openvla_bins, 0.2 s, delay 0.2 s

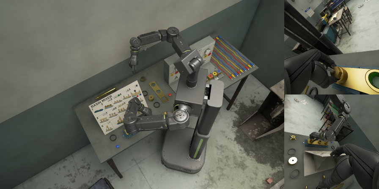R -47 -205 1716, 8 52 85, -24 84 -49, 70, tips 12 -2 105, 20 80 105, 5 80 105, -8 34 56, -18 33 49. L 46 183 1781, 9 52 85, -95 -21 23, 17, tips 6 -22 103, 21 -52 105, 6 -51 104, -8 -36 47, -18 -35 43. Base. Camera 1692, -8 -52 -85

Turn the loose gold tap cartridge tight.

128 128 128 128 128 128 222 128 128 128 128 128 128 128 128 128 128 128 128 128 128 128 128 128 128 128 128 128 7 128 126 125 128 129 127 128 129 127 128 128 128 128 128 128 128 128 128
